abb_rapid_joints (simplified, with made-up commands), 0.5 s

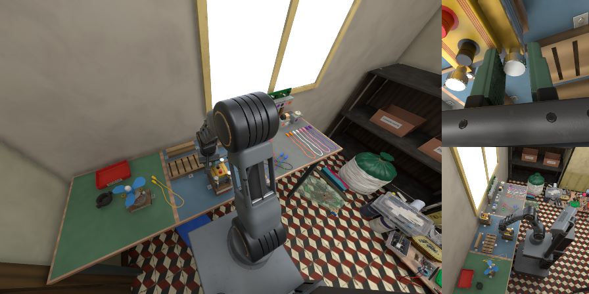R joints -2 19 124 0 37 -167, 426 10 152, 0 0 -100, 20 98 0, 26. Torso joints 517. Base. Camera 12 134 763, 61 -27 -75, -41 -91 0
MoveAbsJ [-1.6,18.6,124.1,-0.3,37.4,-166.6], v10, fine, tool0;
g_MoveTo 26.1;
Set_torso [516.9];
Set_base [0.0,0.0,0.0];

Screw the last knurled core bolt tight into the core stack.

MoveAbsJ [-1.4,18.5,124.2,-0.2,37.5,-153.7], v10, fine, tool0;
g_MoveTo 18.1;
